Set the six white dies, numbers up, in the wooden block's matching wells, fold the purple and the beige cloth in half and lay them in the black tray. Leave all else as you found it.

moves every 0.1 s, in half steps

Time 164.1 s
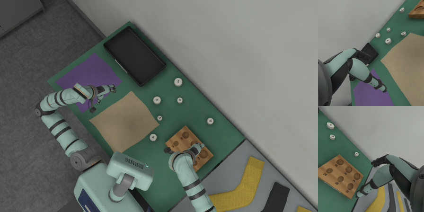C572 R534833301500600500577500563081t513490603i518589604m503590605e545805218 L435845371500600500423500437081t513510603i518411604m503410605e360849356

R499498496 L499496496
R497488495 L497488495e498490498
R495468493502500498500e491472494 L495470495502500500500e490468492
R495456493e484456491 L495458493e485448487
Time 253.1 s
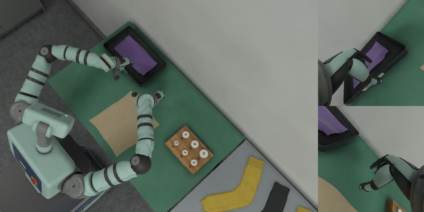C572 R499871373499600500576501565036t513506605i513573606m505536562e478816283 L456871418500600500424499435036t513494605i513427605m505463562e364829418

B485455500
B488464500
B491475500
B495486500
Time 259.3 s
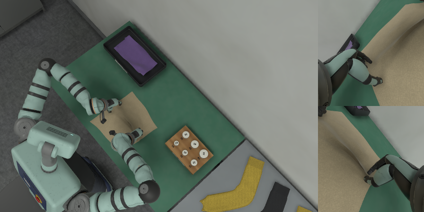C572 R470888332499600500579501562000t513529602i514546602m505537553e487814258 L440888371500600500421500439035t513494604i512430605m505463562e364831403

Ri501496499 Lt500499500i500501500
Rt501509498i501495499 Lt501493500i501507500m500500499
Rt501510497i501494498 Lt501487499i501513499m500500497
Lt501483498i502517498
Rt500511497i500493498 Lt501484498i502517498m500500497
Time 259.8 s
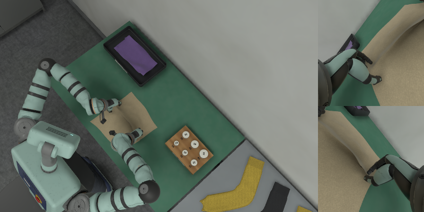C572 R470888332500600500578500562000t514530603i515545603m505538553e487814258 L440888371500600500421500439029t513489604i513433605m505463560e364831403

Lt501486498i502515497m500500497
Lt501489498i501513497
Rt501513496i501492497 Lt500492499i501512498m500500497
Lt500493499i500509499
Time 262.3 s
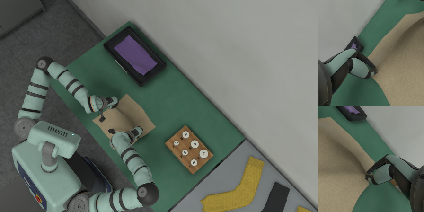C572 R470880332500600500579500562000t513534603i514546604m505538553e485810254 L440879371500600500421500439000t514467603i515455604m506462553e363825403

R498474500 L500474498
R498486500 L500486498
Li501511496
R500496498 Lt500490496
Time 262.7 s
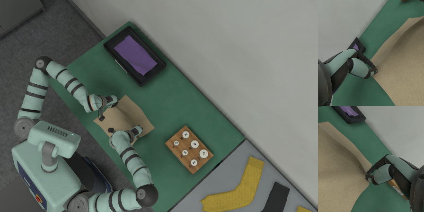C572 R470876332500600500579500562000t512534603i514545604m505538553e484809254 L440876371500600500421500439000t514467603i514455604m506462553e362823402

hold
Li502512495
hold
R498482498 L498482500
R498458498 L498456500
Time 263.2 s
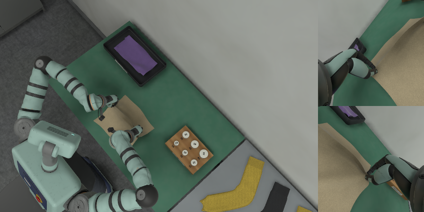C572 R470874332500600500579500562000t512534603i514545604m505538553e484808253 L440874371499600500421500439000t514467603i514456604m506462553e362823402

R498430498 L498428498
R498406498 L497406496
R500396498 L498398498
R500396498 L500396498
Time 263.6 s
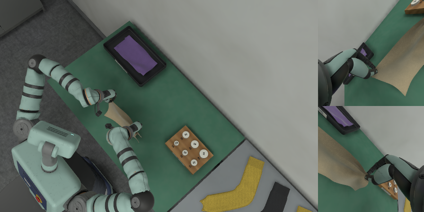C572 R470854332500600500579500562000t512534603i514545604m505538553e480802248 L440854371500600500421500439000t514467603i514456604m506462553e359814399

R498412500 L500412498
R498436500 L500436498
R498462498 L498462500
R500484498 L498484500
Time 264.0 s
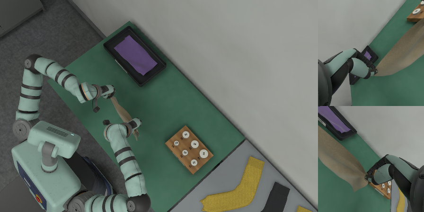C572 R470842332500600500578500562000t512534603i514545604m505538553e477797246 L440842371500600500421500439000t514468603i514456604m506462553e358808396

hold
hold
hold
hold
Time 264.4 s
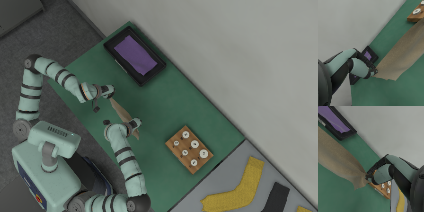C572 R470842332500600500579500562000t512534603i514545604m505538553e477797246 L440842371500600500421500439000t514468603i514456604m506462553e358808396

B502505500
B505515500
B509527500
B513537500
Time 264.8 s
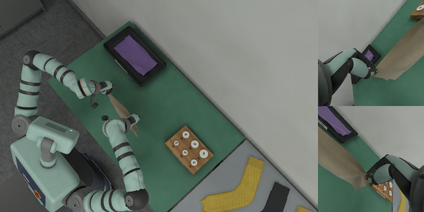C572 R467842339499600500579500562000t512534603i514545604m505538553e474797253 L437842378499600501421500439000t514467603i514456604m506462553e356808402

B516546501
B518553501
B520558500
B520560500
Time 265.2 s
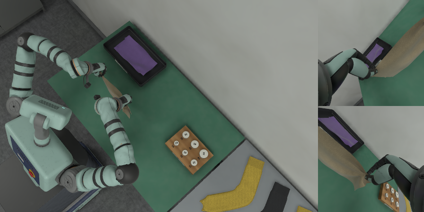C572 R458842363500600500578500562000t512534603i514545604m505538553e466797275 L427842402500600500421500438000t514467603i514456604m506462553e347808424

B520560500
B520558501
B518554501
B516547500
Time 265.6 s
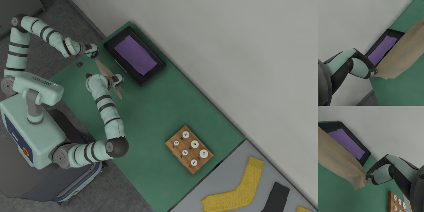C572 R447842388500600500578500562000t512534603i514545604m505538553e455797299 L416842427500600500421500438000t514467603i514456604m506462553e336808449

B513537500
B509527500
B505516500
hold
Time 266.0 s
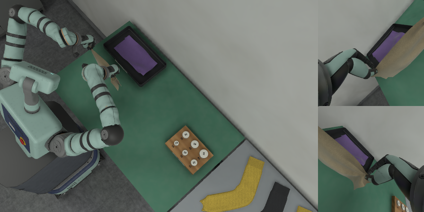C572 R443842398500600500578500562000t512534603i514545604m505538553e450797311 L412842437500600500421500438000t514467603i514456604m506462553e331808461

hold
hold
R498498500
hold
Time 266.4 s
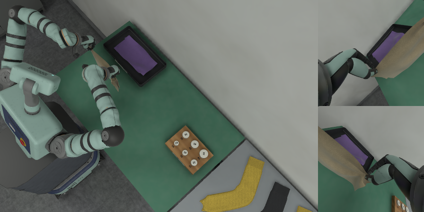C572 R443842397500600500578500562000t512534603i514545604m505538553e450797312 L413842436500600500421500438000t514467603i514456604m506462553e331808461

hold
hold
L499496496
hold
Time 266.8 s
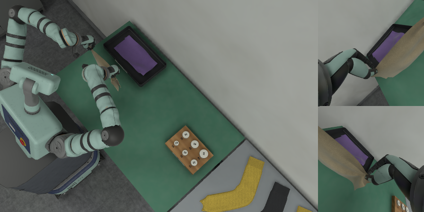C572 R443842397500600500578500562000t512534603i514545604m505538553e450797312 L413842436500600500421500438000t514467603i514456604m506462553e331808461

hold
hold
hold
hold
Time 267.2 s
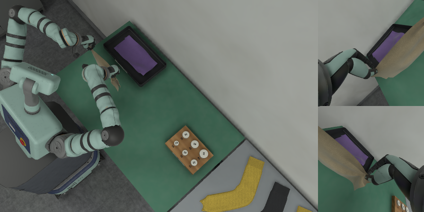C572 R443842397500600500578500562000t512534603i514545604m505538553e450797311 L413842436500600500421500438000t514467603i514456604m506462553e331808461

hold
hold
hold
hold
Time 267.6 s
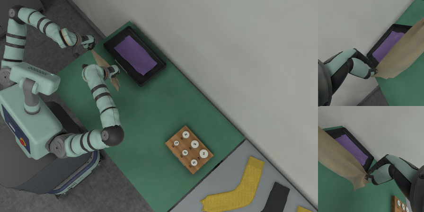C572 R443842397500600500578500562000t512534603i514545604m505538553e450797311 L413842436500600500421500438000t514467603i514456604m506462553e331808461

hold
hold
hold
hold
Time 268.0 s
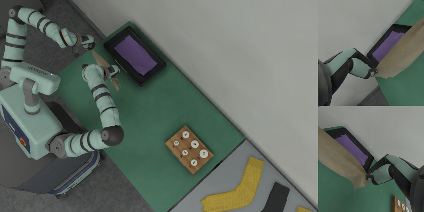C572 R443842397500600500578500562000t512534603i514545604m505538553e450797311 L413842436500600500421500438000t514467603i514456604m506462553e331808461

hold
hold
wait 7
R517498513503500495500 L515498513503500495500
R537498531507498493500 L534498530507498493500
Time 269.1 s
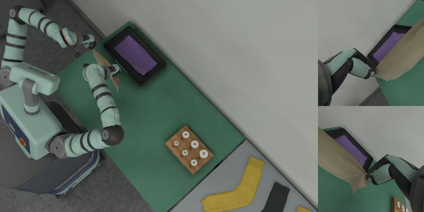C572 R445842399501600501578499562000t512534603i514545604m505538553e450797312 L414842437501600501421501438000t514467603i514456604m506462553e332809461

R556500548508498490500 L554500546508498488500t500489496
R568500558511498486500 L568500556511498486500
R574500563513498483500 L571500561513498483500
R576498563515498483500 L573498561513498483500
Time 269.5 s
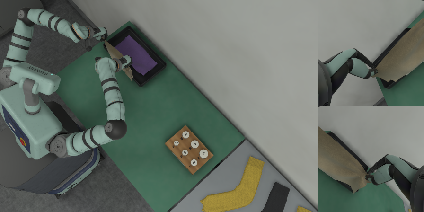C572 R462843413511599509576486563000t512534603i514545604m505538553e452801319 L430843451511599509423514438000t514467603i514456604m506462553e339814462

R576500563515498483500 L571498561515496483500
R574502563515498483500 L571500559515496481500
R573504561515498483500 L571502559515498481500
R571506559515498483500 L569502560515498483500
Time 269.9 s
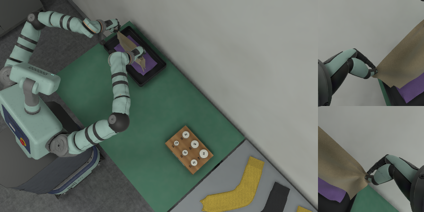C572 R478844427522596519573471562000t512534603i514545604m505538553e454806328 L447843465522596519427529438000t514467603i514456604m506462553e347821462

R568512558513498483500 L566504556513500483500
R566516556513498483500 L566506554513500483500
R564518555515498485500 L564506555513500483500e545528481
R559524550513500485500 L559510550513500483500e543526479
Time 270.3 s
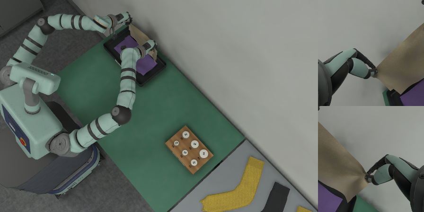C572 R493848440531591527569458559000t512534603i514545604m505538553e455815338 L462845478531591527431541441000t514467603i514456604m506462553e356827459

R541536535510500490500 L540524535510500488500
R520546517 L518538517
R490542492498500502500 L488538492498500502500
R468532472493500507500 L463534469493500507500
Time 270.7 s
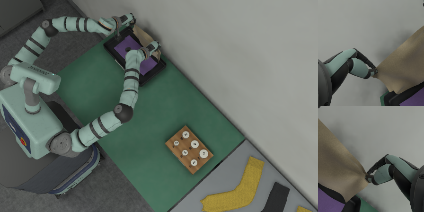C572 R497857443533590528568456559000t512534603i514545604m505538553e457821342 L465853481533590529432544442000t514467603i514456604m506462553e359831458

R456526462492500510500 L451528459492500510500
R453526460490500510500 L449530457490500512500
R456532464490500512500 L451536459490500512500
R459536465490500512500 L451542461490500512500e482500512
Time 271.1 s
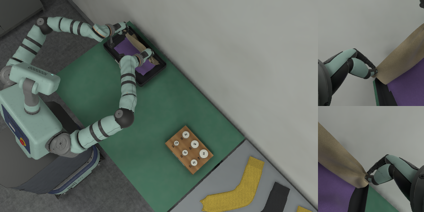C572 R486865434525594522571467561000t512534603i514545604m505538553e458819336 L453862471526594522428534439000t514467603i514456604m506462553e352832463

R460540465488500513500 L454546462488500513500e482504512
R461540467488500513500 L456546464488500513500e489508508
R463540469490500512500 L461548467489500514500e493512505
R466538470490500512500 L468546472489500514500
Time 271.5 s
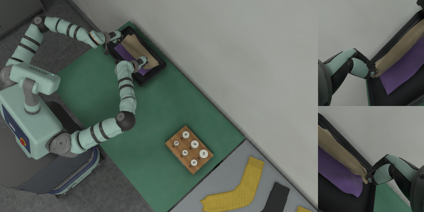C572 R478874427517597515574477564000t512534603i514545604m505538553e460820332 L444873463517597515426522437000t514467603i514456604m506462553e348833465

R468538472490500512500 L473544477490500512500
R470538473490500510500 L478544480490500512500
R475532478492500510500 L480538483492500510500
R478524482493500507500 L483530487493500507500
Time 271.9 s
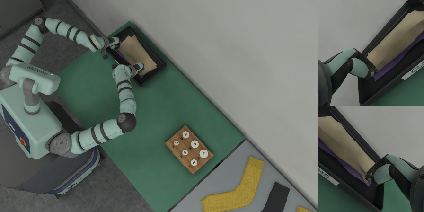C572 R472883422510599509575487565000t512534603i514545604m505538553e461821331 L440882459510599508425513435000t514467603i514456604m506462553e347836466

R486512489495500505500 L490516492495500505500
hold
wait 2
Rt501508497i501492497m500500501 L498496498t500491496i502509496m500500501
Rt501499500i500501500m500498503 Lt499499499i500500499m500502503
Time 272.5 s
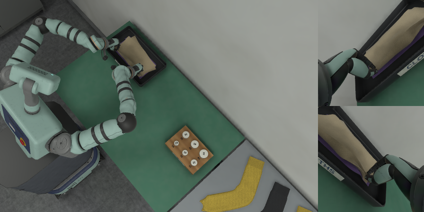C572 R471884421508599507575489565000t512534603i514545604m505538553e461821331 L439884459508599506424510435000t514467603i514456604m506462553e347837466

Rt500490501i499510501m500499505 Lt499509501i499490501m500500505
Rt501487502i499513502m500499505 Lt498512501i498486501m500501505
Rt500487501i499512501m500500504 Lt499513501i498486501m500500504
Rt500493501m500500502 Lt500507501i499493501
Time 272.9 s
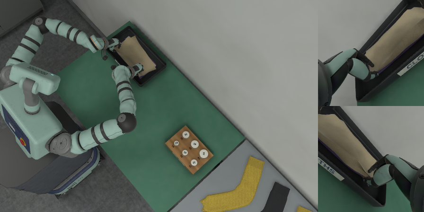C572 R471884421508599507575489565009t513525604i513555605m505537558e461821331 L439884459508599506424510435008t513475604i513446605m506463558e347837466

Ri500502500m500500502 Lm500500502
Rm500500502 Lm500500502
R503492495t500495500i500504500 L496492503t500504500i500496500
R510484490t500490500i500510500m500500502 L492484510t500510500i500491500m500500502
